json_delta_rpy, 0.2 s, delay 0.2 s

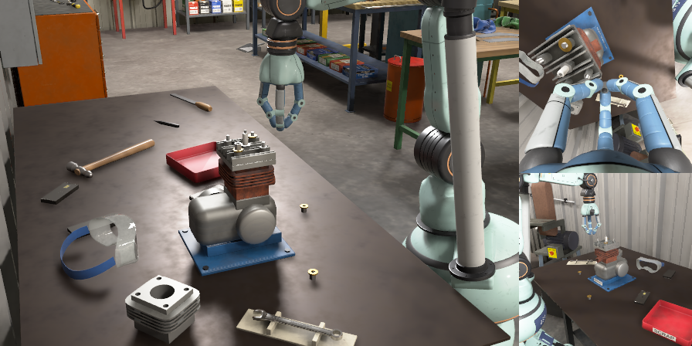R 300 195 299, 0 -1 -100, -97 25 -1, 7, tips 0 -13 145, 9 5 145, -10 6 145. Base. Camera -62 1305 711, 32 -85 -41, -94 -35 0

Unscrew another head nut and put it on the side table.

{"arm": {"position": {"x": -29.1, "y": 13.1, "z": -32.9}, "rotation": {"roll": -0.1, "pitch": 0.1, "yaw": -15.5}, "grip": 0.04}}
